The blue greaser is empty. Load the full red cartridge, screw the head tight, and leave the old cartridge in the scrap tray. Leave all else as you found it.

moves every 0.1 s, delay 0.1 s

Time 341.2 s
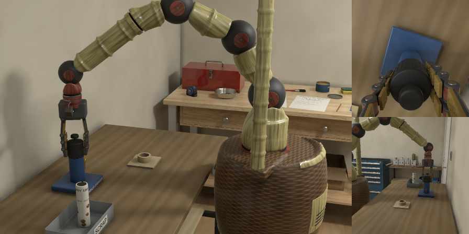C519 R411661637499600500400499504054e503537639

R502498500500556500500
R502498500500556500500
R502498500500556500500
R502497500500552500512
R502497500500535500500
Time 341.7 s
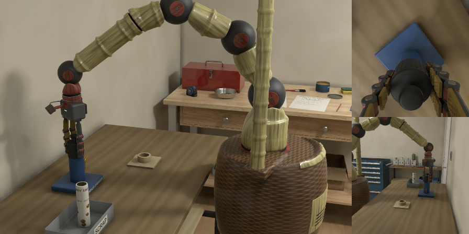C519 R411661637500600500447500585054e503538639

R502497500500516500500
hold
R502497500500497500500
R502498500500478500500
R501499500500459500500
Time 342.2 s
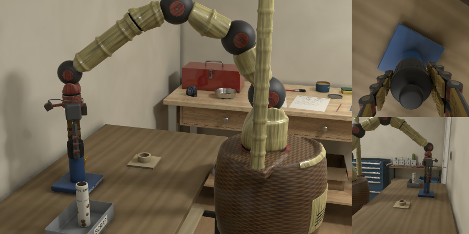C519 R412660637500600500475500597063e503537639

R501499501500448500500
R501498501500446500500
R502498501500445500500
R502498500500445500500
R502498500500445500500
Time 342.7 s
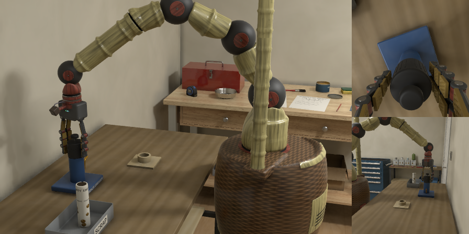C519 R411661637500600501412499547066e503537639

R501498500500446499500
R501498500500446499500
R501498500500446500500
R502498501499445500500
R502497501499445500500
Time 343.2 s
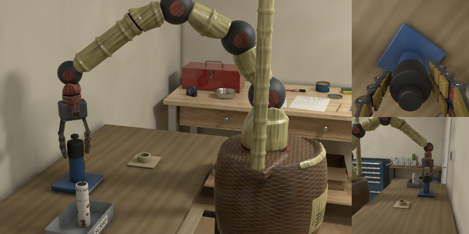C519 R411661637500600501410500456066e503538639

R502498501500445500500
R501498500500446500500
R501499500500446500500
R501498500500446500500
R502498500500445500500
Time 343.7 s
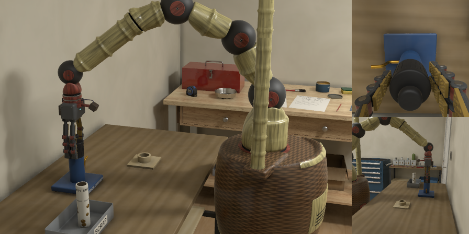C519 R411661637500600500484500401066e503538639

R502498500500445500500
R502498500500446500500
R501498501500449500480
R501498501500466500500
R501498500500484500500
